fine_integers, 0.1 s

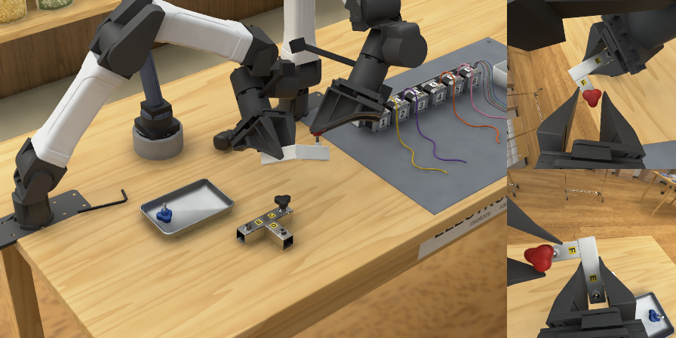R 323 63 145, 84 -30 -45, -14 -92 36, 25. L 328 122 177, 20 -66 -72, -53 54 -65, 40. Camera 1216 -700 986, -63 49 -60, 60 80 2
32342,6259,14508,23871,751,13655,2459,32790,12236,17702,9275,-27402,11665,3979

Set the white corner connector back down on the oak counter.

32348,6247,14511,23869,750,13653,1459,32693,12337,17560,3863,-30465,8786,3975
